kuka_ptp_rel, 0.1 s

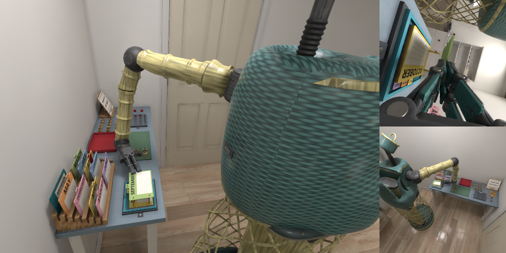R joints 98 41 4 91 28 -83 -77, 492 -340 892, -35 93 -12, 0 13 99, 3. Torso joints 825. Base. Camera 441 429 1596, -23 -84 -50, -97 21 8

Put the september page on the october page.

PTP_REL {A1 -1.39, A2 0.03, A3 0.71, A4 -0.93, A5 0.22, A6 -0.02, A7 -0.30}
GRIP(0.0)
SET_torso({t1 6.7})
